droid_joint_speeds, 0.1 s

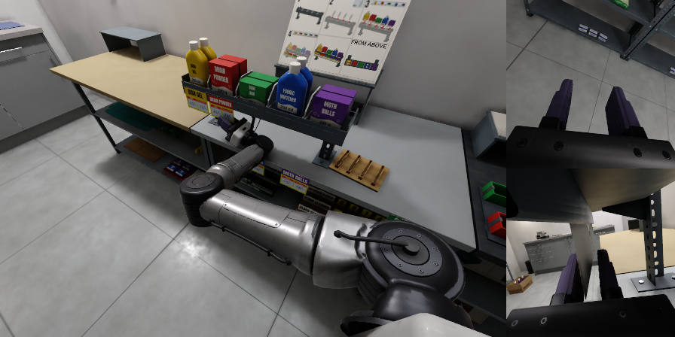R joints 76 5 106 91 37 -94 -102, 525 -646 935, 91 -18 37, -19 -98 -2, 20. L joints 52 117 -105 118 8 -68 -34, 130 758 803, 6 88 -46, 99 1 13, 44. Torso joints 199. Base. Head -69 46. Camera 189 -75 1350, 25 -65 -72, -93 -36 0

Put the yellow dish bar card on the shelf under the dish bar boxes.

[0.00, 0.00, 0.00, 0.00, 0.00, 0.00, 0.00, 0.69, 0.00, 0.00, 0.00, 0.00, 0.00, 0.00, 0.00, 0.53, 0.000, 0.000, 0.000, 0.00, 0.00, 0.00]
